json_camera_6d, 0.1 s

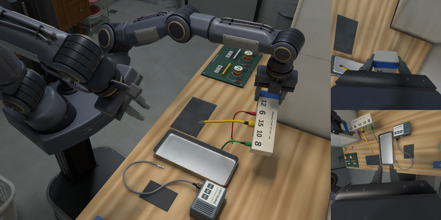R -57 2 716, 45 43 78, -43 87 -23, 20. L 326 -36 940, 6 58 81, 96 18 -20, 60. Camera 815, 0 -73 -69
{"right": {"position": [-0.057, 0.002, 0.716], "rotation": [0.782, 0.231, -0.579, -0.430, 0.872, -0.232], "gripper": 0.020}, "left": {"position": [0.326, -0.036, 0.940], "rotation": [0.267, -0.792, 0.549, 0.962, 0.184, -0.201], "gripper": 0.060}}

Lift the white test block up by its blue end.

{"right": {"position": [-0.016, -0.015, 0.744], "rotation": [0.768, 0.186, -0.613, -0.353, 0.922, -0.162], "gripper": 0.020}, "left": {"position": [0.308, -0.074, 0.917], "rotation": [0.171, -0.812, 0.558, 0.985, 0.119, -0.128], "gripper": 0.050}}
